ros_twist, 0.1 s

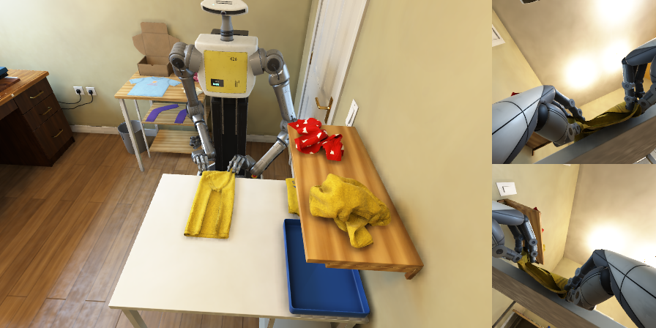R 462 -70 783, 94 31 -17, 16 6 99, 0, tips 17 41 135, 26 53 135, 6 54 137, -11 51 132. L 460 62 794, 96 -29 -3, -3 1 -100, 0, tips 18 -48 132, 32 -59 135, 6 -60 136, -11 -53 131. Base. Camera 1436 145 1697, -76 -1 -65, -5 100 4

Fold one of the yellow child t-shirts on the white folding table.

right_twist: {linear: {x: -0.004, y: 0.026, z: -0.007}, angular: {x: 0.00, y: 0.00, z: 0.00}}
right_gripper: {position: 0.000}
right_thumb: {thumb_x: 0.000, thumb_y: 0.000, thumb_z: 0.000}
right_index: {index_x: 0.000, index_y: 0.000, index_z: 0.000}
right_middle: {middle_x: 0.000, middle_y: 0.000, middle_z: 0.000}
right_ring: {ring_x: 0.000, ring_y: 0.000, ring_z: 0.000}
left_twist: {linear: {x: 0.006, y: 0.026, z: 0.002}, angular: {x: 0.00, y: 0.00, z: 0.00}}
left_gripper: {position: 0.000}
left_thumb: {thumb_x: 0.000, thumb_y: 0.000, thumb_z: 0.000}
left_index: {index_x: 0.000, index_y: 0.000, index_z: 0.000}
left_middle: {middle_x: 0.000, middle_y: 0.000, middle_z: 0.000}
left_ring: {ring_x: 0.000, ring_y: 0.000, ring_z: 0.000}
cmd_vel: {linear: {x: -0.001, y: -0.009}, angular: {z: 0.00}}
